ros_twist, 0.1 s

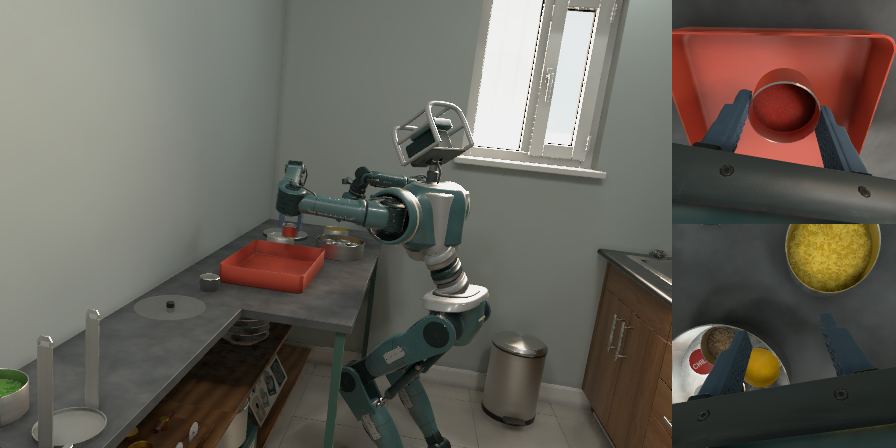R 490 -195 129, 38 -3 -93, -4 -100 2, 64. L 471 189 140, -1 1 -100, -97 -23 1, 59. Base. Camera -712 1674 545, 54 -82 -20, -82 -57 10

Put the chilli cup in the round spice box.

right_twist: {linear: {x: 0.006, y: -0.226, z: 0.041}, angular: {x: -0.04, y: -0.79, z: -0.15}}
right_gripper: {position: 0.064}
left_twist: {linear: {x: -0.011, y: -0.237, z: -0.009}, angular: {x: -0.01, y: 0.03, z: -0.74}}
left_gripper: {position: 0.051}
cmd_vel: {linear: {x: 0.000, y: 0.000}, angular: {z: 0.00}}
